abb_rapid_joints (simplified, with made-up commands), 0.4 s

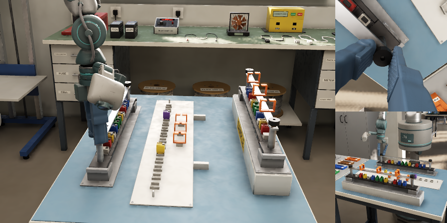R joints 3 50 114 -26 12 160, 527 -47 105, 8 -9 -99, 66 -74 12, 22. Torso joints 411. Base. Camera 875 -800 504, -22 90 -38, 97 24 1
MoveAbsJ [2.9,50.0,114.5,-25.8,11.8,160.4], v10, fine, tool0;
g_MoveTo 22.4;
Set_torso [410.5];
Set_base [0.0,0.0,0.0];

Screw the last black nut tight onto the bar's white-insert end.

MoveAbsJ [2.7,49.9,114.6,-28.0,11.7,162.1], v30, fine, tool0;
g_MoveTo 32.5;
Set_base [0.0,-0.2,0.0];
